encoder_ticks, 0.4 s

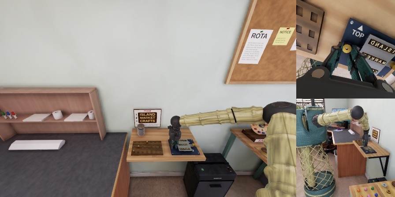R joints 117 61 42 113 -87 -63 -125, 649 -380 46, -1 0 -100, -16 -99 0, 24. Torso joints 716. Base. Camera 139 -25 729, 88 -24 -41, -26 -96 0
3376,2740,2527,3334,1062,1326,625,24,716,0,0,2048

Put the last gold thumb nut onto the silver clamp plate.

3370,2726,2532,3328,1067,1329,1151,0,716,0,0,2048
